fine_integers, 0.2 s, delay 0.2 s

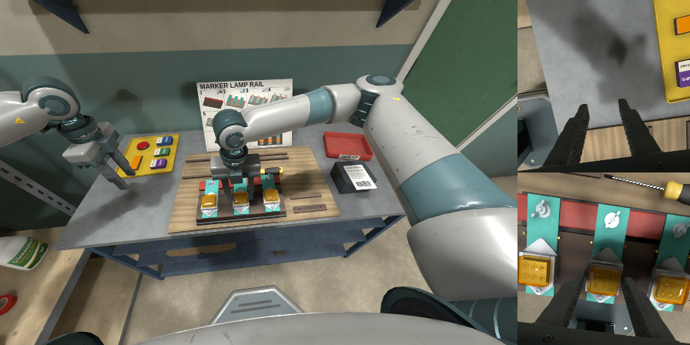R 454 19 91, 0 0 -100, -1 -100 0, 59. L 518 368 148, 0 0 -100, 100 -1 0, 45. Base. Camera 133 -7 573, 65 -7 -76, -11 -99 0
45445,1850,9066,-31402,176,-21,5871,51754,36847,14786,22261,22143,19,4471,0,0,0

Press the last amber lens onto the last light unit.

45982,-1148,16323,-31405,177,-36,5871,51730,36853,14804,22269,22152,46,4471,-2,2,-3
